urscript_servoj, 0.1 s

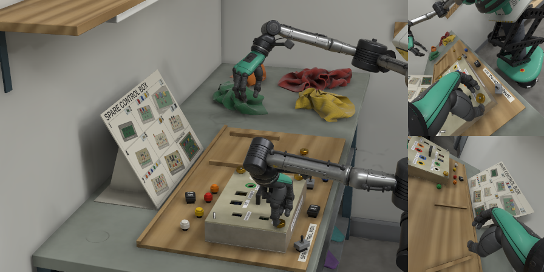R joints 107 39 -76 62 106 -76 -35, 662 -198 185, 0 -1 -100, 54 84 0, 37, tips 15 21 124, 23 72 125, 6 73 125, -10 40 66, -21 39 60. L joints 131 82 -115 90 131 -93 -88, 436 393 106, -1 0 -100, 14 99 0, 37, tips 15 -21 124, 24 -73 125, 6 -73 125, -10 -40 66, -21 -40 59. Torso joints 172. Base. Camera 162 1782 898, 29 -88 -38, -95 -31 -2
servoj([1.8730, 0.6880, -1.3284, 1.0786, 1.8463, -1.3264, -0.6047]) # right
rq_move(158) # right
set_thumb([0.015, 0.021, 0.124]) # right
set_index([0.023, 0.072, 0.125]) # right
set_middle([0.006, 0.073, 0.125]) # right
set_ring([-0.010, 0.040, 0.066]) # right
set_little([-0.021, 0.039, 0.060]) # right
servoj([2.2833, 1.4305, -2.0095, 1.5721, 2.2827, -1.6223, -1.5437]) # left
rq_move(156) # left
set_thumb([0.015, -0.021, 0.124]) # left
set_index([0.024, -0.073, 0.125]) # left
set_middle([0.006, -0.073, 0.125]) # left
set_ring([-0.010, -0.040, 0.066]) # left
set_little([-0.021, -0.040, 0.059]) # left
set_torso([0.172])
set_base([0.000, 0.000, 0.0000])

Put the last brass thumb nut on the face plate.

rq_move(157) # right
set_index([0.023, 0.073, 0.125]) # right
set_little([-0.021, 0.039, 0.059]) # right
servoj([2.2885, 1.4290, -2.0009, 1.5698, 2.2845, -1.6344, -1.5343]) # left
set_index([0.023, -0.073, 0.125]) # left
set_ring([-0.010, -0.040, 0.065]) # left
set_little([-0.021, -0.039, 0.060]) # left
set_base([0.000, 0.000, 0.0001])
